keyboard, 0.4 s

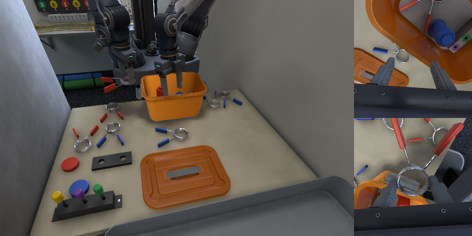R -202 369 701, 0 100 0, -65 0 76, 59. L -13 376 629, 9 99 -9, 70 0 72, 65. Base. Camera 557, 1 64 77, 100 -1 0

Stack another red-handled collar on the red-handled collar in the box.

R> d59 r3 w23 q33 x6 L> d24 f20 s53 k2 q14 l2
